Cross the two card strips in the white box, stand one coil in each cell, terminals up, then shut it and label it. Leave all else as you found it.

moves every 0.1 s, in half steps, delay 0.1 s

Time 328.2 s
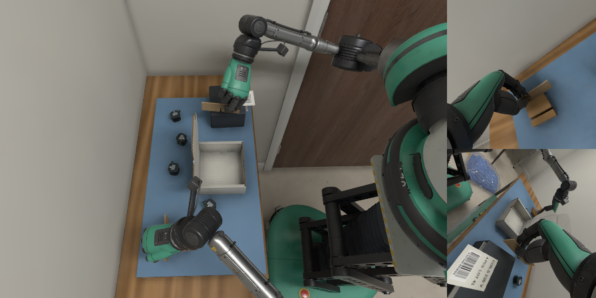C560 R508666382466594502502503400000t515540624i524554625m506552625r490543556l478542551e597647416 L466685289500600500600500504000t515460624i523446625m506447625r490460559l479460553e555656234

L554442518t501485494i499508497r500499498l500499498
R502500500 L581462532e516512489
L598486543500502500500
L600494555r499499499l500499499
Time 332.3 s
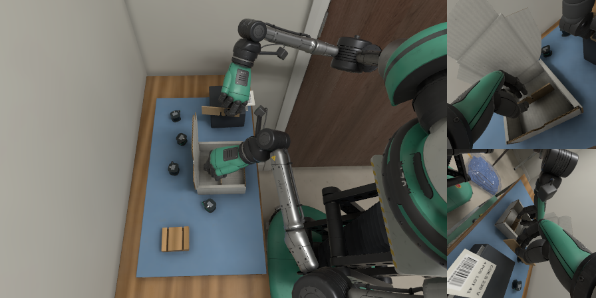C560 R508667379466594501503503400000t515540624i524554625m507552625r490543556l478542551e596648415 L501687340492600501600508501013t515467624i524439625m506439625r490459563l479461558e551653257

R512528402498492498500 L518450423514514497500r500500502e501504406
R510526400498492498500 L509448409519514490500e508498391
R501524406498494500500 L501438406518514488500e511492394
R490522416498496500500 L496430413518512486500e512486410
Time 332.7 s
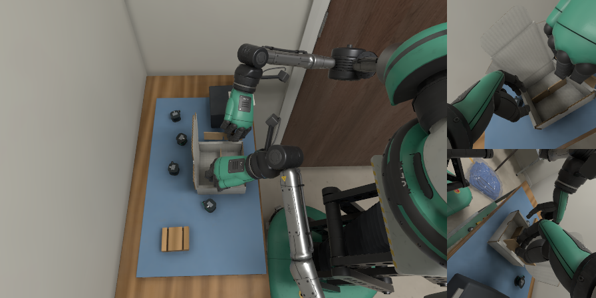C560 R510672361466594499509502400000t515540624i524554625m507552625r490543556l478542551e593653410 L504676329492599508599508494029t515475624i524431625m506431625r490459566l478461560e551653240

R490520437 L497432419516510487500e512484422
R494514458 L498438425514506489500e515484430
R500508480 L501456439511504494500
R501502494 L504474457507504497500
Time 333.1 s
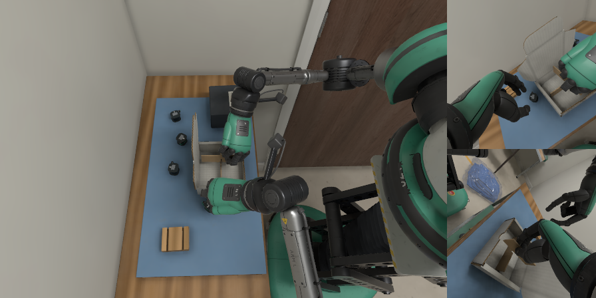C560 R509677345467594498512502401000t515540624i524554625m507552625r490543556l478542551e589657404 L504661310503597522599500487030t515476624i524431625m506431625r490459566l478461560e554650223

L504488477
L501496494500500500500
L498500500
hold
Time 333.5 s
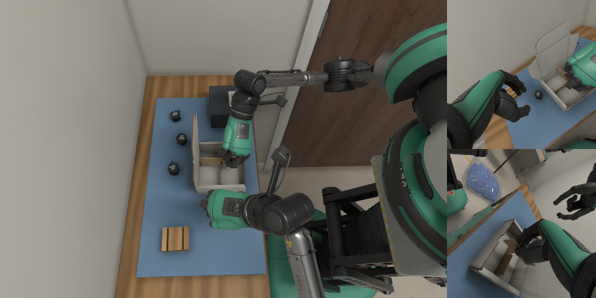C560 R509677344466594497512501401000t515540624i524554625m507552625r490543556l478542551e588657404 L505657304504597526599500485030t515476624i524431625m506431625r490459566l478461560e556649217

hold
hold
Lt501501501i500498501m500501500
Lt500509502i498489502m500508496
Lt500521502i497476502m499522478
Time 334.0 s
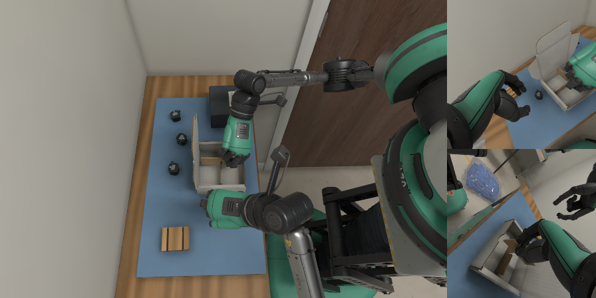C560 R509678344466594497512501401000t515540624i524554625m507552625r490543556l478542551e588657404 L504657304504597525599500485031t515477624i524430626m506431625r490459566l478461560e556649217

Lt500528500i493470499m500523462
Lt500528497i493476496m501514459
Li494486496m501504473
Lm500502489
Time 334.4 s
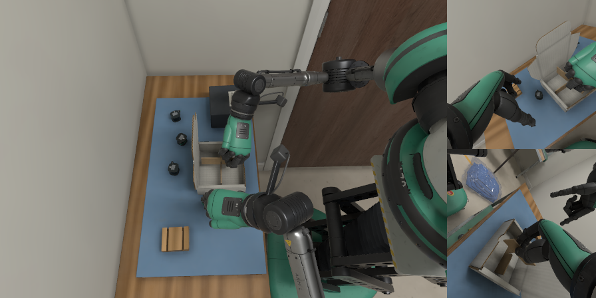C560 R509678344466594497512501401000t515540624i524554625m507552625r490543556l478542551e588657404 L504657304504597525599500485065t515507625i517399625m506455584r490459566l478461560e556649217

Lm500502494
Lm500501496
hold
R500506500500498500500 Lt500491501i500506501
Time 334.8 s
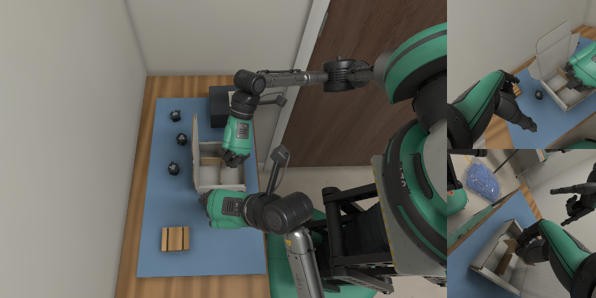C560 R509678344466594497512501401000t515540624i524554625m507552625r490543556l478542551e588657404 L504657304504597525599500485071t515512623i515395624m506457575r490459566l478461560e556649217

R498518502 Lt500485501i500511501
R498526502500498498500 Lt500485501i500512501
R498528500 Lt500488500i500509500
R500522500 Lt500488500i500509500
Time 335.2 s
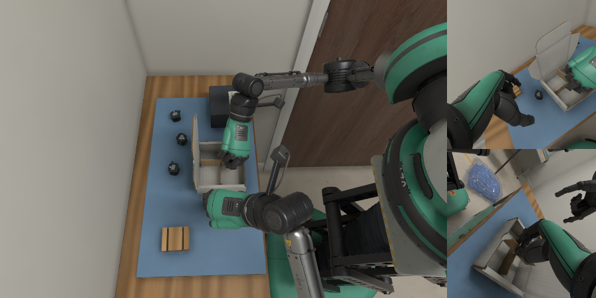C560 R508681344467594497513501401000t515540624i524554625m507552625r490543556l478542551e589658403 L504657304504597525599500485053t515499624i515406626m506456574r490459566l478461560e556649217

Lt500486500i500511500
Lt500488500i500510500
Lt500496500i500510500
Lt500498500i500504500
